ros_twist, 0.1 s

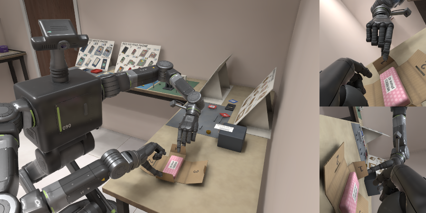R 441 126 70, 48 56 -67, -43 82 38, 52, tips 15 1 124, 15 92 125, 6 43 74, -10 40 66, -21 39 59. L 447 257 74, 11 -36 -92, -30 88 -38, 58, tips 15 3 125, 15 -96 126, 6 -44 74, -10 -40 66, -22 -39 60. Base. Camera 859 -424 633, -56 71 -43, 79 62 0

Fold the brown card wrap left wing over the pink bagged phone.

right_twist: {linear: {x: -0.023, y: 0.094, z: 0.016}, angular: {x: -0.26, y: -0.02, z: -0.19}}
right_gripper: {position: 0.051}
right_thumb: {thumb_x: 0.000, thumb_y: 0.000, thumb_z: 0.000}
right_index: {index_x: 0.000, index_y: 0.000, index_z: 0.000}
right_middle: {middle_x: 0.000, middle_y: 0.000, middle_z: 0.000}
right_ring: {ring_x: 0.000, ring_y: 0.000, ring_z: 0.000}
right_little: {little_x: 0.000, little_y: 0.000, little_z: 0.000}
left_twist: {linear: {x: 0.029, y: -0.087, z: 0.008}, angular: {x: 0.29, y: 0.06, z: 0.00}}
left_gripper: {position: 0.056}
left_thumb: {thumb_x: 0.000, thumb_y: 0.000, thumb_z: 0.000}
left_index: {index_x: 0.000, index_y: 0.000, index_z: 0.000}
left_middle: {middle_x: 0.000, middle_y: 0.000, middle_z: 0.000}
left_ring: {ring_x: 0.000, ring_y: 0.000, ring_z: 0.000}
left_little: {little_x: 0.000, little_y: 0.000, little_z: 0.000}
cmd_vel: {linear: {x: 0.000, y: 0.000}, angular: {z: 0.00}}
